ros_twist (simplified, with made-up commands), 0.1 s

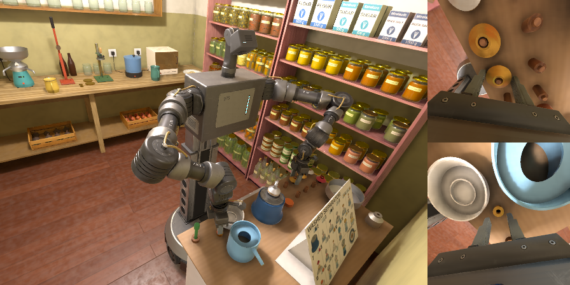R 426 -267 914, 4 9 -99, 90 -43 0, 35. L 394 291 892, 0 0 -100, 85 -53 0, 56. Base. Camera 817 -680 1685, -64 54 -55, 59 80 11

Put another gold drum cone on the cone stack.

right_twist: {linear: {x: 0.000, y: 0.000, z: 0.000}, angular: {x: 0.00, y: 0.00, z: 0.00}}
right_gripper: {position: 0.035}
left_twist: {linear: {x: 0.003, y: -0.001, z: -0.004}, angular: {x: 0.00, y: 0.00, z: 0.00}}
left_gripper: {position: 0.053}
cmd_vel: {linear: {x: 0.000, y: 0.000}, angular: {z: 0.00}}
